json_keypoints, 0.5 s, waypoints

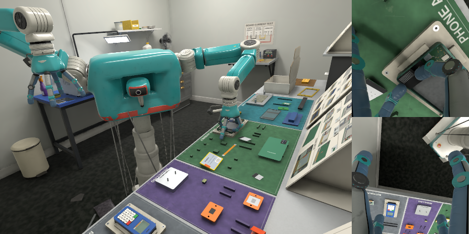R 370 -296 289, 1 0 -100, 0 100 0, 126, tips 0 -73 123, 72 0 123, 0 72 123, -72 0 123. L 367 337 16, 4 3 -100, -83 -55 -5, 21, tips 0 17 111, 90 0 114, 0 -17 111, -86 0 116. Base. Camera 1071 -145 447, -88 29 -39, 34 94 -7
{"right": {"points": [368.8, -296.7, 408.6, 370.1, -369.4, 288.4, 370.1, -223.3, 288.9], "thumb": [0.0, -72.6, 123.2], "index": [72.4, 0.0, 123.3], "middle": [0.0, 72.4, 123.3], "ring": [-72.4, 0.0, 123.3]}, "left": {"points": [361.7, 333.5, 135.9, 349.5, 325.7, 15.1, 383.6, 348.2, 17.1], "thumb": [0.0, 17.4, 111.0], "index": [90.4, 0.0, 113.6], "middle": [0.0, -17.0, 111.2], "ring": [-86.4, 0.0, 115.6]}, "base": [0.0, 0.0, 0.000]}

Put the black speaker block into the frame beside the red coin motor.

{"right": {"points": [368.7, -296.6, 408.7, 370.0, -369.3, 288.5, 370.0, -223.2, 288.9], "middle": [0.0, 72.3, 123.3]}, "left": {"points": [361.3, 334.8, 135.7, 350.3, 327.9, 14.9, 381.9, 348.7, 16.7], "thumb": [0.0, 16.4, 111.0], "index": [90.6, 0.0, 113.6], "middle": [0.0, -16.0, 111.2], "ring": [-86.5, 0.0, 115.5]}, "base": [-0.1, 0.0, 0.000]}
